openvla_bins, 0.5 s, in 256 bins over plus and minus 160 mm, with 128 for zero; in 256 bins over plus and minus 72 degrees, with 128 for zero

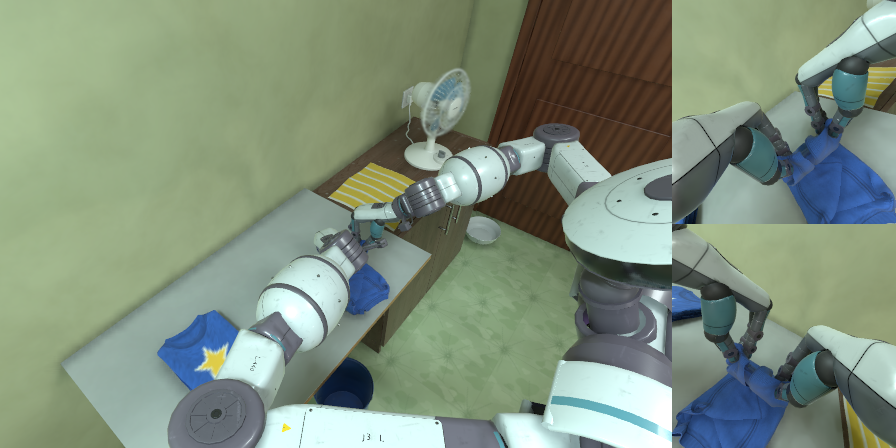R 71 58 1161, -20 76 62, -84 -46 29, 1, tips 21 43 154, 31 64 155, 6 66 156. L -3 107 1110, 8 59 81, 48 69 -55, 0, tips 21 -43 154, 29 -63 155, 6 -62 155. Camera 970, 0 -73 -69

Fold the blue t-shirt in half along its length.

106 98 132 127 130 127 0 128 128 128 128 128 128 128 128 128 105 98 132 127 128 126 0 128 128 128 128 128 128 128 128 128
